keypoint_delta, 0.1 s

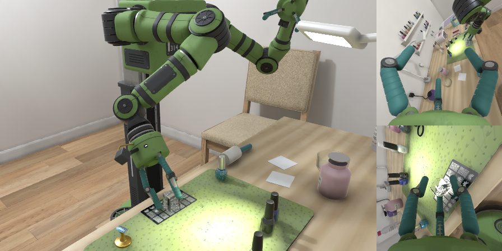R -39 400 564, 45 68 -57, -89 36 -27, 51. L 276 41 941, -42 16 -89, -87 20 45, 102. Camera 433, 0 38 93, 100 1 0

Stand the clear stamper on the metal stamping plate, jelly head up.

R500500500504499501496502498 L500500500
